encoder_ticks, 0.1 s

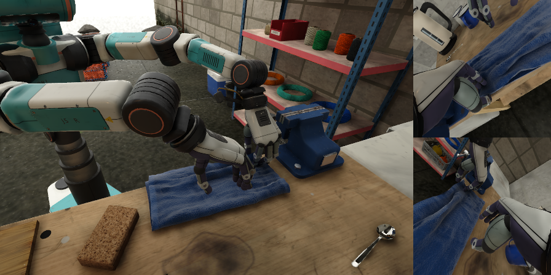R joints 105 12 -89 38 104 -56 -33, 782 -41 236, 17 -5 -98, 59 80 6, 50, tips 15 15 122, 21 80 123, 4 80 122, -13 81 119, -27 82 106. L joints 108 13 -118 32 127 -55 -23, 780 138 180, -7 8 -99, -82 56 10, 27, tips 16 -26 123, 22 -68 123, 4 -68 123, -14 -75 121, -29 -74 108. Torso joints 276. Camera 914 -320 566, -43 69 -58, 84 54 2
3237,2184,1034,2483,3233,1406,1672,50,15,15,122,21,80,123,4,80,122,-13,81,119,-27,82,106,3281,2198,702,2410,3496,1417,1782,27,16,-26,123,22,-68,123,4,-68,123,-14,-75,121,-29,-74,108,276

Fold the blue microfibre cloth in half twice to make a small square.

3237,2182,1035,2479,3234,1405,1669,50,15,15,122,21,80,123,4,80,123,-13,81,119,-28,82,106,3281,2204,700,2424,3494,1423,1788,59,15,-14,122,20,-89,121,5,-88,121,-12,-80,119,-28,-81,107,276
